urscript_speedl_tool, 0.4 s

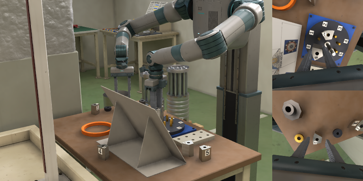R -96 646 2139, 0 100 0, -100 0 -2, 60. L 79 614 1758, 0 100 0, 57 0 82, 38. Base. Camera 725, -1 28 96, 100 3 0

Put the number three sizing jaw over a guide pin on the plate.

speedl(in_tool([0.001, 0.000, 0.080, 0.01, 0.00, 0.00]), a=5) # right
rq_move(136) # right
speedl(in_tool([0.001, -0.001, 0.077, 0.00, 0.00, 0.00]), a=5) # left
rq_move(200) # left
set_base([0.000, 0.000, 0.000])
